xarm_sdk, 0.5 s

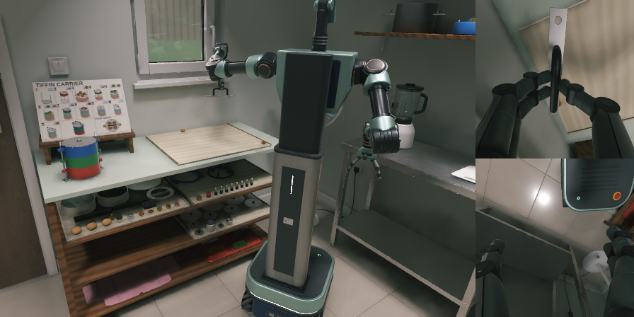R 162 -267 794, 0 0 -100, 0 100 0, 126, tips 0 -75 146, 12 74 147, -12 74 147. L 405 672 1093, 0 0 -100, -81 -58 0, 6, tips 0 12 145, 12 -11 147, -12 -11 147. Base. Camera -1446 -330 1465, 84 39 -38, 44 -90 3
right.set_servo_cartesian([161.6, -266.8, 794.4, -180.0, -0.1, 180.0])
right.set_gripper_position(850)
right.move_thumb(0.0, -74.9, 145.6)
right.move_index(11.5, 73.7, 146.7)
right.move_middle(-11.5, 73.7, 146.7)
left.set_servo_cartesian([405.4, 672.4, 1092.7, -179.8, -0.2, -54.4])
left.set_gripper_position(38)
left.move_thumb(0.0, 12.1, 144.9)
left.move_index(11.5, -10.6, 146.6)
left.move_middle(-11.5, -10.6, 146.8)
base.move(0.0, 0.0, 0.0)

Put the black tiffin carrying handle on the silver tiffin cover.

right.set_servo_cartesian([161.6, -267.5, 794.2, -180.0, -0.1, 180.0])
right.move_index(11.5, 73.6, 146.8)
right.move_middle(-11.5, 73.6, 146.8)
left.set_servo_cartesian([405.6, 671.8, 1093.0, -179.8, -0.2, -54.4])
left.set_gripper_position(0)
left.move_thumb(0.0, -12.7, 131.0)
left.move_index(11.5, 8.8, 136.8)
left.move_middle(-11.5, 11.3, 135.9)
base.move(-30.4, 19.3, 5.5)
